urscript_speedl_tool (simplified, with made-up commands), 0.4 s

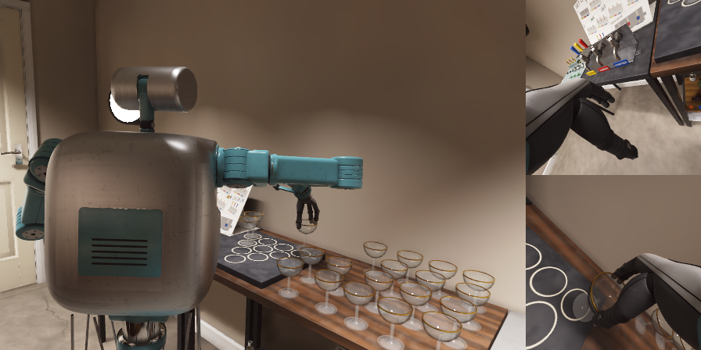R 181 401 1345, 0 100 0, 64 0 77, 76, tips 15 4 126, 21 96 127, 4 95 126. L -425 463 1235, 0 100 0, 3 0 -100, 88, tips 15 5 124, 21 -98 125, 4 -98 125. Base. Camera 555, 1 16 99, 100 -4 0

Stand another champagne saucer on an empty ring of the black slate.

right: speedl(in_tool([0.226, 0.027, 0.006, 0.00, -0.02, -0.44]), a=5)
right: rq_move(94)
right: set_thumb([0.000, 0.000, 0.000])
right: set_index([0.000, 0.000, 0.000])
right: set_middle([0.000, 0.000, 0.000])
left: speedl(in_tool([0.000, 0.000, 0.000, 0.00, 0.00, 0.00]), a=5)
left: rq_move(21)
left: set_thumb([0.000, 0.000, 0.000])
left: set_index([0.000, 0.000, 0.000])
left: set_middle([0.000, 0.000, 0.000])
set_base([0.000, 0.000, 0.000])
